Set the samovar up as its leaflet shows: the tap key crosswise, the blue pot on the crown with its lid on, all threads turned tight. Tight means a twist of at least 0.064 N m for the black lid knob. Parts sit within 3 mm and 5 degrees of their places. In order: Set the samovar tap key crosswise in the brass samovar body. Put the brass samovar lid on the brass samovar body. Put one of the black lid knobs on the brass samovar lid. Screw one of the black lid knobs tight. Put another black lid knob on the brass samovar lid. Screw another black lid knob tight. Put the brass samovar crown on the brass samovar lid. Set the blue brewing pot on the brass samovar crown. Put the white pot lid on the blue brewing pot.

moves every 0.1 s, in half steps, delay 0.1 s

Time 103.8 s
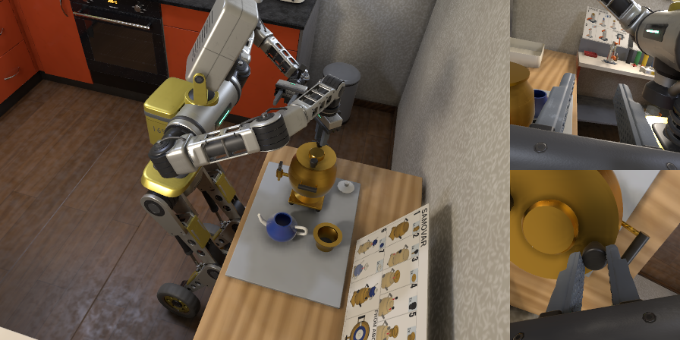C547 R562742510500600500476500597023e515684455 L530732544463488408407500537040e499708635

R500500500500610500500
R500500500499610502500
R500500500499610502500
R500500500500612500500
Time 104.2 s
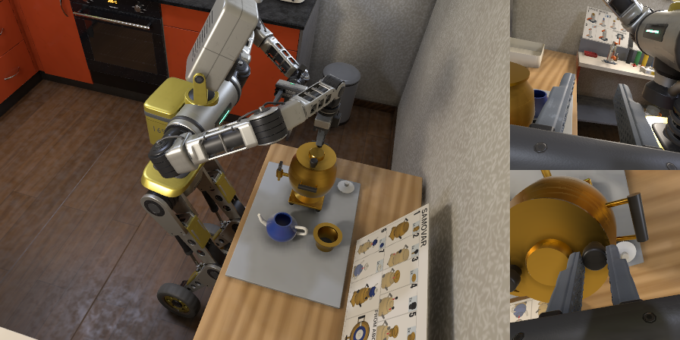C547 R562742510500600500555500583023e513680457 L530732544463488408407500537040e499708635

R500500500498612499500
R500500500497610501500
R500500500500610500500e487476520
R500500500500610500500
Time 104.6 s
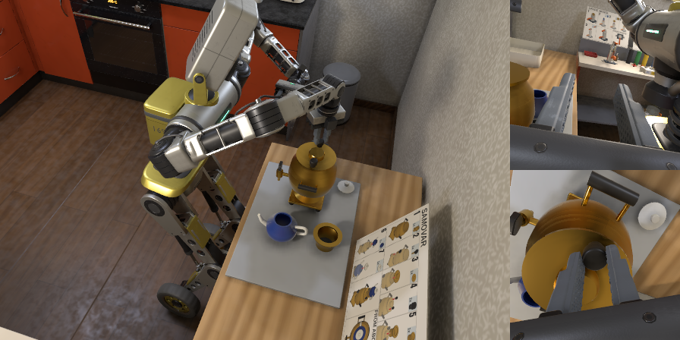C547 R562742510500600500599500514023e510676460 L530732544463488408407500537040e499708635

R498500499500610500500
R500500500500606500500
R499500502500582500500
R497500501500554500500
